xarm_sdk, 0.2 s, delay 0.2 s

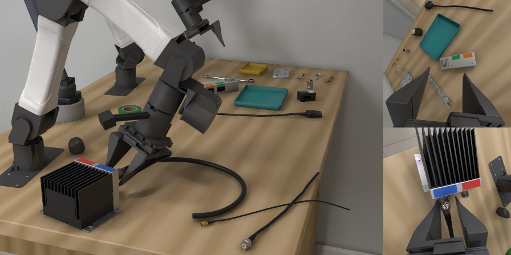R 288 -395 52, -43 -13 -89, -87 32 37, 36. L 316 343 121, 58 -20 -79, -79 -38 -48, 75. Camera 636 -1279 510, -21 91 -36, 97 23 1
right.set_servo_cartesian([287.6, -395.4, 52.3, 157.7, -14.7, -104.3])
right.set_gripper_position(408)
left.set_servo_cartesian([316.1, 342.9, 121.2, -148.7, -22.2, -77.3])
left.set_gripper_position(850)

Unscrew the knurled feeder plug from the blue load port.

right.set_servo_cartesian([293.9, -398.4, 51.7, 188.6, -15.7, -112.5])
left.set_servo_cartesian([316.1, 342.8, 121.1, -148.7, -22.2, -77.3])
